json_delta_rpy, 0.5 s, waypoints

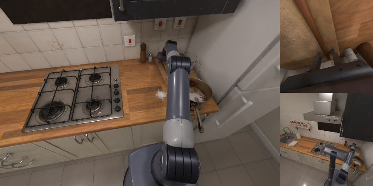R 812 -188 38, 47 0 -88, 1 100 0, 36. Base. Head -10 52. Camera 16 140 675, 61 -11 -79, -17 -99 0

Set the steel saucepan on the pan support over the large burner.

{"arm": {"position": {"x": -25.1, "y": 0.9, "z": 38.8}, "rotation": {"roll": 0.2, "pitch": 2.9, "yaw": -10.2}, "grip": 0.45}, "base": {"forward": 0.0, "left": 0.2, "turn_left": 0.0}}
